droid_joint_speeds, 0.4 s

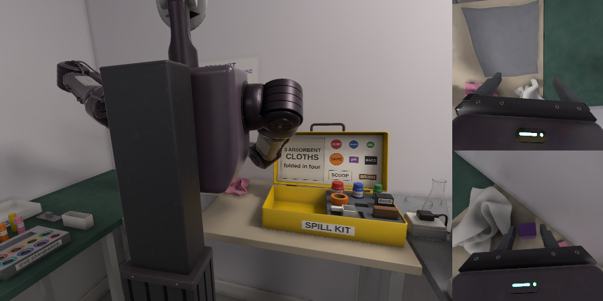R joints 52 -11 -44 40 -29 -37 -145, 689 159 46, 50 44 -74, 66 -76 0, 52. L joints 143 59 -140 117 -77 21 124, 419 313 211, 0 0 -100, 26 97 0, 110. Torso joints 720. Base. Camera -508 -256 450, 94 27 -22, 27 -96 -5

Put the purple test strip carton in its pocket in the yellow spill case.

[0.00, 0.00, 0.00, 0.00, 0.00, 0.00, 0.00, 0.67, 0.00, 0.00, 0.00, 0.00, 0.00, 0.00, 0.00, 0.00, 0.000, 0.000, 0.000, 0.000]
